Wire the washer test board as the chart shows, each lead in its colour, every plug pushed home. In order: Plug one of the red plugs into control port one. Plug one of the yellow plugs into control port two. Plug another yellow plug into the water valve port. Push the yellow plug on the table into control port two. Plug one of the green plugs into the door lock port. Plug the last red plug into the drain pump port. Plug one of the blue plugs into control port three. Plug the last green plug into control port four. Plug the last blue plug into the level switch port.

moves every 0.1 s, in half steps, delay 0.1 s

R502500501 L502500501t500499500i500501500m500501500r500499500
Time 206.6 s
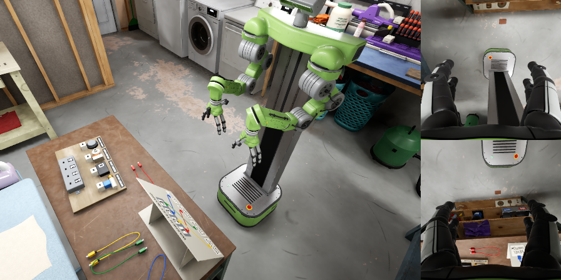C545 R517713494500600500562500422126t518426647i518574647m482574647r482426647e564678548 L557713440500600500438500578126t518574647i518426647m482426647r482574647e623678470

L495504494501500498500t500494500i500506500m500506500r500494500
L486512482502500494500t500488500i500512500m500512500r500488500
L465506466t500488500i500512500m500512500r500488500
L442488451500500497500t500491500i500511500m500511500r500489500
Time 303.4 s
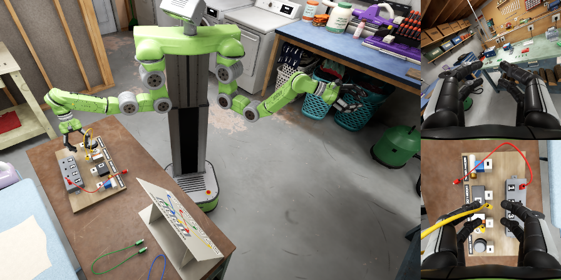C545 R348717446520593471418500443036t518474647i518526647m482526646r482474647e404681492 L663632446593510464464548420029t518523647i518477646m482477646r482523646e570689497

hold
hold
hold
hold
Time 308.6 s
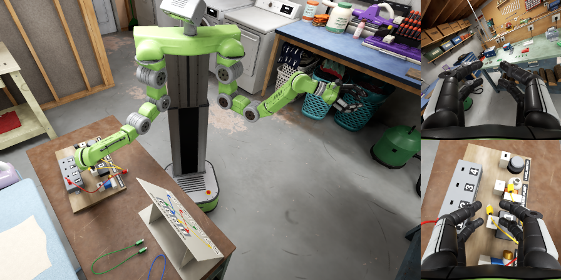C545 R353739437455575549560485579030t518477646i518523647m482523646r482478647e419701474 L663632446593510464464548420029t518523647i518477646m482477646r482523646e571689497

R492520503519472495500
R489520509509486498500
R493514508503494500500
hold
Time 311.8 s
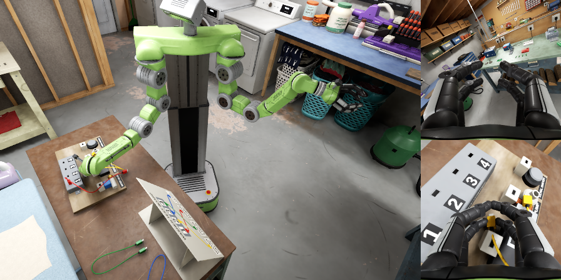C545 R346753443449570549545473585000t518496645i518506645m482514646r482487645e419708477 L663632447593510464464548420029t518523647i518477646m482477646r482523646e570689497

R501474502t500506496i500488494m500485494r500514494
R501468502t500499499i500499499m500495498r500504499
R501464502t500498500i500501500m500496499r500503499
R500464503
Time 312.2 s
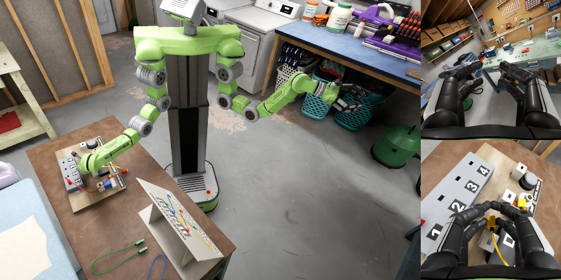C545 R347747442449571549545473585000t518493645i518507645m482515646r482486646e419706477 L663632446593510464464548420029t518523647i518477646m482477646r482523646e570689497

R498472501
R498482501t500505497i500492496m500488495r500511496
R498490501t500517490i500476486m500471485r500528486
R500496503t500526482i500464473m500459473r500541473
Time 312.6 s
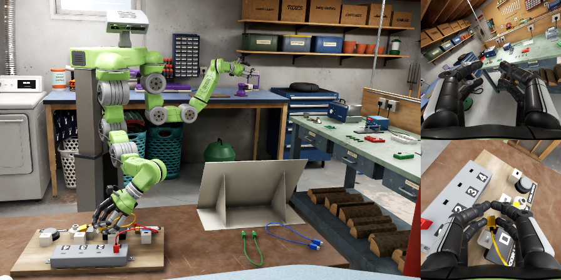C515 R409655543433571479447473580000t518494644i518505644m482514646r482486646e413618623 L555545823576510565553548430029t518523647i518477646m482477646r482523646e467602766

Rt500521487i500471480m500465479r500535479
Rt500513492i500480488m500473487r500526487
Rt500506496i500490494m500483492r500516492
Rt500499499i500500499m500492497r500507497
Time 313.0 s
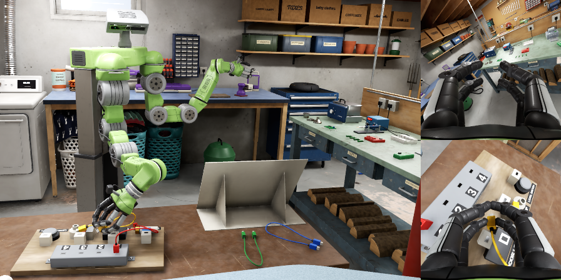C515 R409655543432571479447473580000t518494644i518505644m482514646r482487646e413618623 L555545823576510565553548430029t518523647i518477646m482477646r482523646e467602766

R498500499t500496501i500504502m500496499r500503499
Ri500504502m500496499
R498500499r500504499
Rt500511495i500485492m500480491r500520491
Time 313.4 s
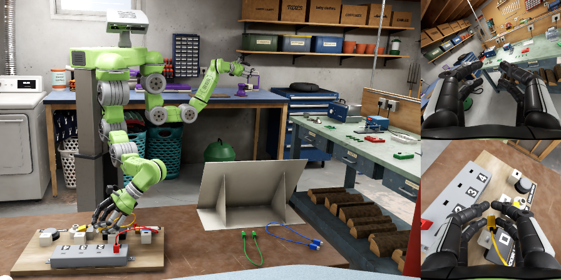C515 R409655543432571479447473580002t518491645i518509645m482515646r482485646e413618623 L555545823576510565553548430029t518523647i518477646m482477646r482523646e467602766

Rt500523486i500469479m500465479r500535479
Rt500527482i500464472m500458471r500541471
Rt500519488i500474482m500466480r500533480
Rt500512494i500482490m500474488r500525488
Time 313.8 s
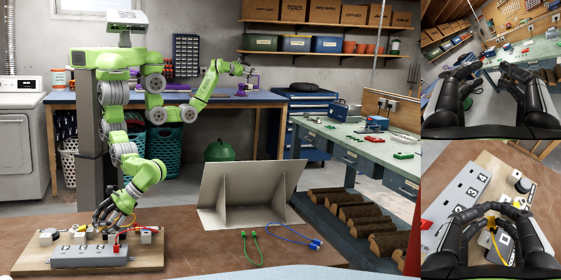C515 R409655543432571479447473580000t518495643i518505643m482514646r482487645e413618623 L555545823576510565553548430029t518523647i518477646m482477646r482523646e467602766

Rt500505497i500492496m500483493r500515494
Rt500498501i500502501m500493498r500506499
Rt500495501i500505502m500496498r500503499
Rm500496499r500503499
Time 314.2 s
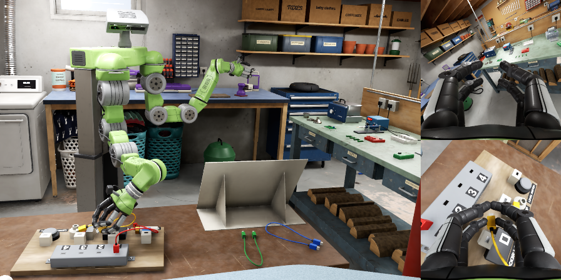C515 R409655543432571479447473580000t518492644i518507644m482515646r482486646e413618623 L555545823576510565553548430029t518523647i518477646m482477646r482523646e467602766

Rt500502498i500496498m500488495r500511495
Rt500516492i500478487m500472486r500528486
Rt500527483i500464473m500459473r500540473
Rt500522486i500470478m500461475r500538475
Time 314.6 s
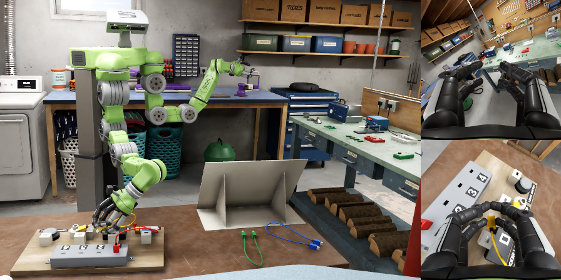C515 R409655543432571479447473580000t518495642i518505642m482514646r482487645e413618623 L555545823576510565553548430029t518523647i518477646m482477646r482523646e467602766

Rt500515491i500478486m500469483r500530483
Rt500508496i500487493m500478490r500521490
Rt500501500i500496499m500487495r500512496
Rt500494502i500505503m500497499r500503499
Ri500505503
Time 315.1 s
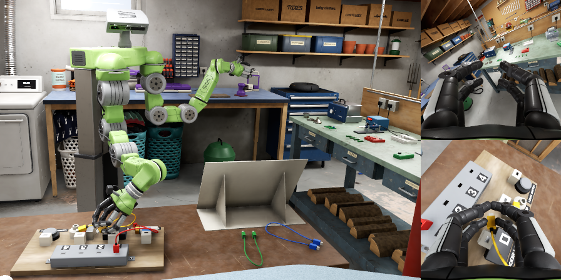C515 R409655543432571479447473580000t518493643i518506644m482514646r482486646e413618623 L555545823576510565553548430029t518523647i518477646m482477646r482523646e467602766

Rr500504499
Rt500510495i500486492m500480491r500520491
Rt500523488i500469479m500465480r500534480
Rt500527484i500463472m500458472r500541472
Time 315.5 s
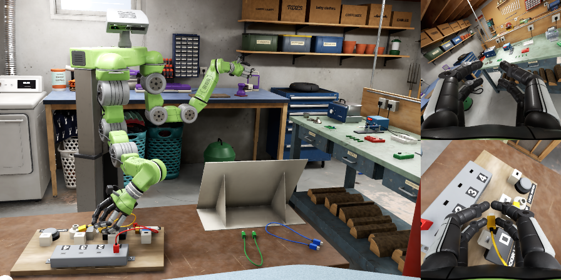C515 R409655543432571479447473580000t518494642i518505643m482514646r482487646e413618623 L555545823576510565553548430029t518523647i518477646m482477646r482523646e467602766

Rt500519489i500474482m500465479r500534479
Rt500511494i500482490m500474487r500526487
Rt500504498i500491496m500483493r500517493
Rt500498501i500501501m500493498r500507498
R505486498t500495502i500505502m500497499r500503499
R517470496i500505502
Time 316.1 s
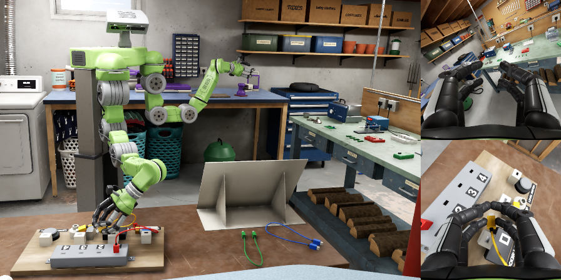C515 R409654542432570479447473580000t518493643i518507644m482515647r482486646e413617622 L555545823576510565553548430029t518523647i518477646m482477646r482523646e467602766

R529452493t500498500i500501501m500494498r500506498
R538438488t500513493i500482490m500476488r500523489
R546426485t500524486i500467477m500462477r500537477
R550418485t500525484i500466474m500459472r500540473
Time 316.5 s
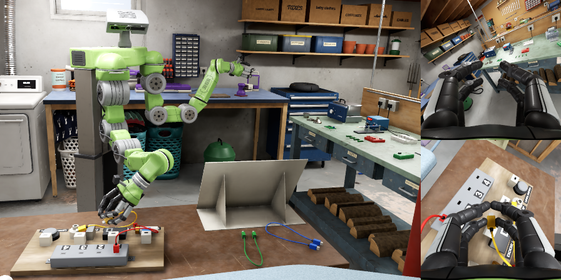C515 R417642540432570478447473580000t518495642i518505643m482514646r482487646e419610617 L555545823576510565553548430029t518523647i518477646m482477646r482523646e467602766

R552412485t500517490i500475484m500467481r500533481
R552410485497502497500t500510495i500484491m500476488r500524488
R551412487487510490500t500503499i500493497m500485494r500515494
R550412491475518483500t500496502i500503502m500495498r500505499
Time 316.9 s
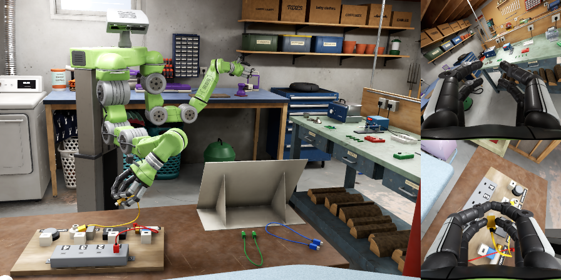C515 R429623537434572478449478583000t518495642i518506643m482514646r482487646e426596611 L555545823576510565553548430029t518523647i518477646m482477646r482523646e467602766

R550412495466524472500t500494502i500505503m500497499r500503500
R553412499460530466500i500505502r500503499
R553418503458532462500t500506497i500492496m500485494r500515494
R550428504460534461500t500520489i500474483m500469483r500531483
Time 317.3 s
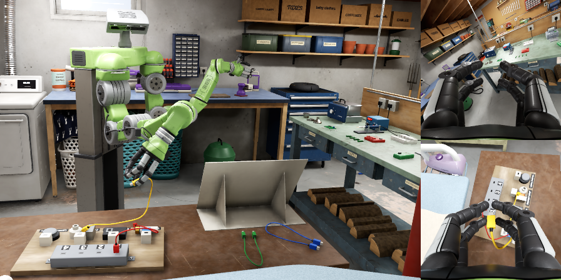C515 R442604536446578469467515593002t518491644i518509645m482515646r482486646e430583611 L555545823576510565553548430029t518523647i518477646m482477646r482523646e467602766

R550434504463534460500t500528482i500462471m500458471r500541471
R552436505464536456500t500521488i500471480m500463477r500536477
R551438507467536455500t500513493i500479488m500471485r500528485e511474505 Le501500498
R551440507468534453500t500506496i500488494m500480491r500519491
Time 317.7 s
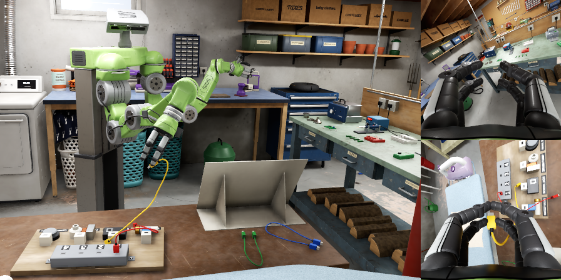C515 R454591537462583459502545589000t518496642i518505643m482514646r482487645e432575613 L555545823576510565553548430029t518523647i518477646m482477646r482523646e467602766

R555438504471534451500t500499500i500498499m500489496r500510496
R559434504476536448500t500495502i500505503m500496499r500502500
R564432504480534450500t500495502r500503499
R566430502482532451500t500498501i500502501m500494498r500505498
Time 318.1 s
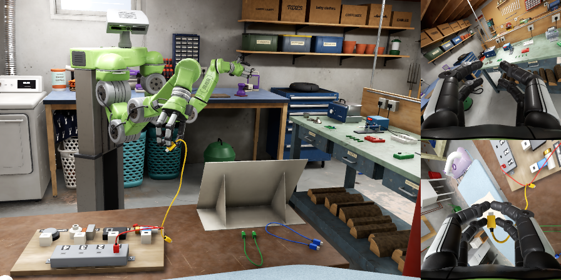C515 R468577537481585450542552574002t518491644i518509645m482515646r482486646e434567613 L555545823576510565553548430029t518523647i518477646m482477646r482523646e467602766

R563432501486526457500t500513494i500482490m500477489r500523489e524462495
R554438501491520466500t500525485i500467476m500462476r500537477e529470488
R543450501493514475500t500525484i500466474m500459472r500540473e528480486
R530466500496508485500t500517490i500476484m500467481r500532482
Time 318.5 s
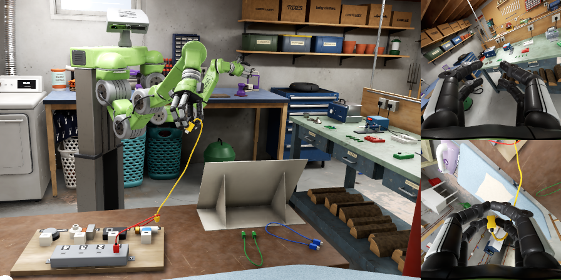C515 R481564537495584446566543561000t518495642i518505642m482514646r482487645e440559612 L555545823576510565553548430029t518523647i518477646m482477646r482523646e467601765

R515480500t500510494i500484491m500475487r500524488
R504490502499500497500t500503498i500494497m500484493r500514494
R497496501t500496501i500503502m500494498r500505499
Rt500495502i500506503m500496499r500503500
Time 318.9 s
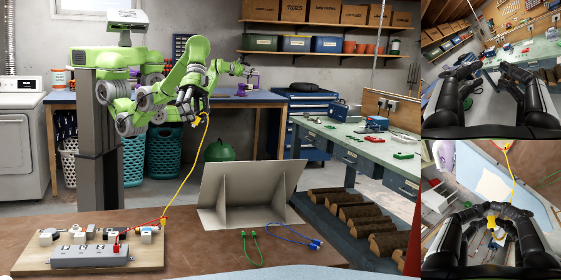C515 R484561537496584445569542560000t518493643i518506643m482514646r482486646e441558611 L555545823576510565553548430029t518523647i518477646m482477646r482523646e467601765

Rm500496499r500503499
Rt500506498i500492497m500485494r500515494
Rt500520490i500474484m500469483r500531483
Rt500528482i500462471m500458471r500541471
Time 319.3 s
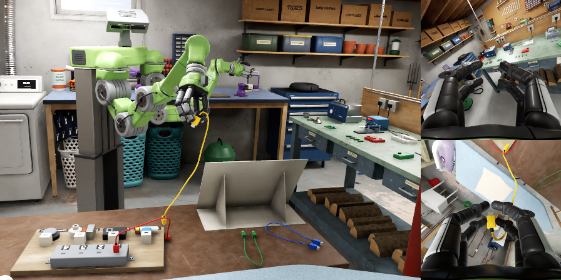C515 R483561537496584445568542560000t518494643i518505643m482514646r482487646e441558611 L555545823576510565553548430029t518523647i518477646m482477646r482523646e467601765

Rt500523485i500468476m500460474r500539474
Rt500516490i500476484m500468481r500531482
Rt500509494i500485491m500476488r500522489
R499498502t500502498i500494497m500485494r500513494
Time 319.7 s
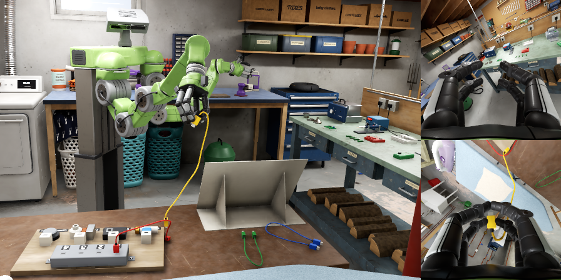C515 R483561537496584445568542560000t518495642i518505643m482514646r482487645e441558611 L555545823576510565553548430029t518523647i518477646m482477646r482523646e467601765

R512502512t500495502i500504502m500495499r500504499
R530508522t500495502i500506503m500497499r500503500
R549514534
R562516544t500509496i500488494m500482492r500518492
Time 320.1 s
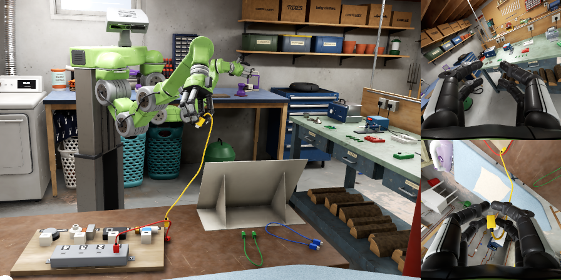C515 R490563541497584445569542560004t518490644i518510645m482515646r482485646e444558614 L555545823576510565553548430029t518523647i518477646m482477646r482523646e467601765

R572520551t500522488i500470481m500466481r500533481
R579522554t500527483i500463472m500458472r500541472e549508523
R580526556t500519489i500472481m500464478r500535479e552512520
R580534556t500512493i500481488m500473485r500527486
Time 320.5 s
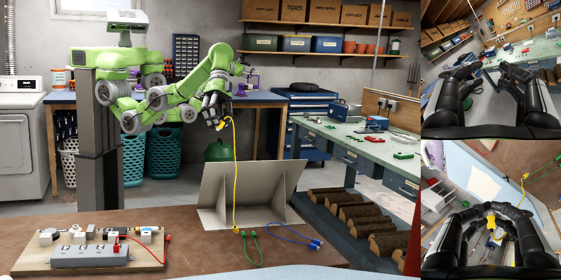C515 R507568553496584445568542560000t518496642i518505643m482513646r482487645e454559619 L555545823576510565553548430029t518523647i518477646m482477646r482523646e467601766

R565550546t500505497i500490495m500482492r500518492
R549574534t500498500i500499500m500492497r500508497
R523590518t500494502i500505502m500497499r500503499
R495596507500502496500i500505502
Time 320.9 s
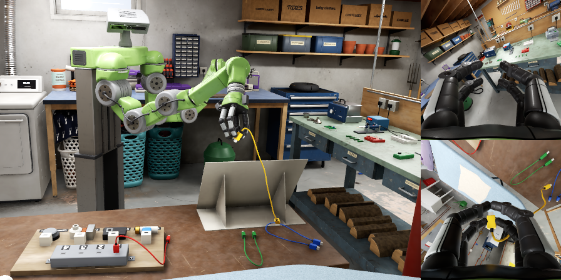C515 R519586561496584445569542559000t518491643i518508644m482515646r482486646e459566623 L556545824576510565553548430029t518523647i518477646m482477646r482523646e467601766

R458584497501506494500i500504502
R424562494499510491500t500510496i500487494m500481492r500518493
R404544496500516489500t500522488i500470481m500466481r500533481
R395532496500520489500t500528483i500463472m500458471r500541472
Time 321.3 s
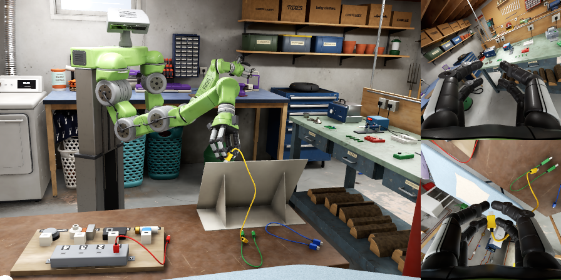C515 R506598560498583445575538554000t518494642i518505643m482514646r482487646e447583626 L555545823576510565553548430029t518523647i518477646m482477646r482523646e467601766

R393526495504524486500t500520488i500472481m500464478r500535479
R396526494508528486500t500512493i500481489m500473486r500526486e435536505 Le501500498
R396526494512532483500t500505497i500490495m500482492r500517492
R397528492514534482500t500499500i500499500m500491497r500508497
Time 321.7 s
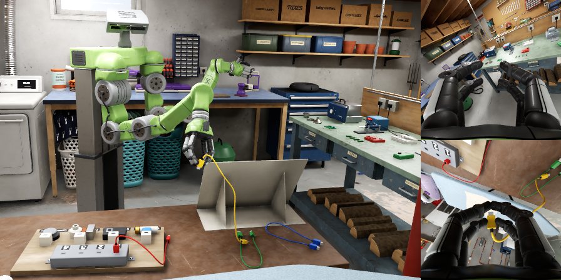C515 R480605559498587450590523537000t518494643i518505643m482514646r482487646e431592628 L555545824576510565553548430029t518523647i518477646m482477646r482523646e467601766

R397530493517536481500t500495501i500505502m500497499r500503499
R397536492519538482500i500505502
R400542494517534486500t500497501
R405552494516526487500t500509497i500487494m500481492r500518493
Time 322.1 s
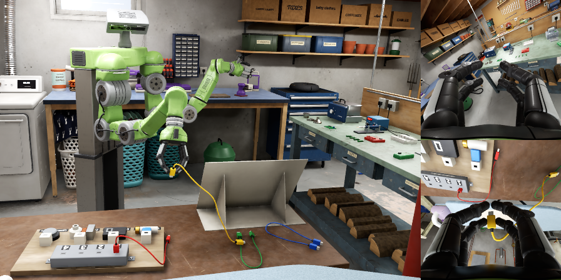C515 R462612558498592460598509517004t518490644i518510645m482515646r482486646e418598629 L555545823576510565553548430029t518523647i518477646m482477646r482523646e467601765

R418566493517518490500t500522489i500470482m500466481r500533482
R431578494516514494500t500528483i500463472m500458471r500541472
R454590495513510495500t500520488i500472481m500464478r500535479
R473598497512508497500t500513492i500480488m500473485r500526486
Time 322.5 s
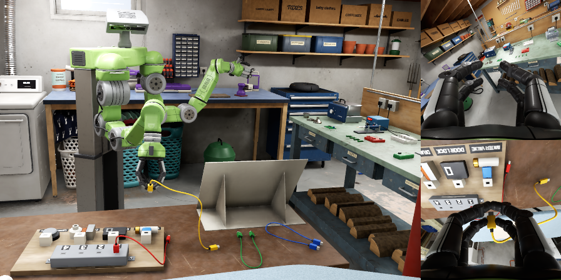C515 R447629557501596471600501507000t518496643i518505643m482514646r482487645e409606632 L555545823576510565553548430029t518523647i518477646m482477646r482523646e467601765

R486594498510506498500t500506496i500489494m500482492r500517492
R494582499506506496500t500499500i500499500m500491497r500508497
R497560501t500495501i500505502m500497499r500503499
R497542501501502498500i500505502
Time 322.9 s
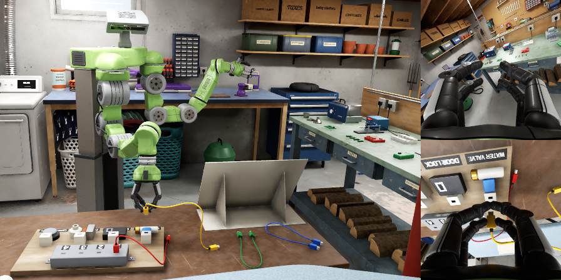C515 R446647557502597476600499503000t518493643i518507644m482514646r482486646e407613634 L555545823576510565553548430029t518523647i518477646m482477646r482523646e467601765

R497522501t500497501r500504499
Rt500509496i500487493m500481492r500518492
Rt500522489i500470481m500466481r500533481
Rt500528483i500463473m500458472r500541472
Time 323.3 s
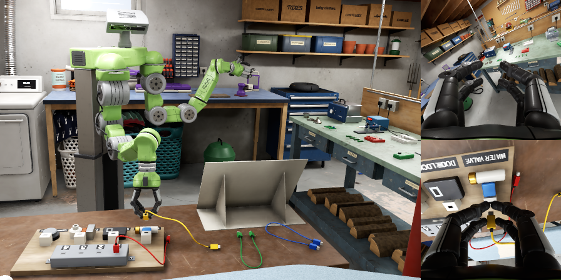C515 R446650557502597476600498502000t518494642i518505643m482514646r482486646e407614635 L555545823576510565553548430029t518523647i518477646m482477646r482523646e467601765

Rt500520489i500472482m500465479r500535479
Rt500512493i500480489m500473486r500527486
Rt500505497i500489495m500482492r500518492
Rt500498500i500499500m500492497r500508497
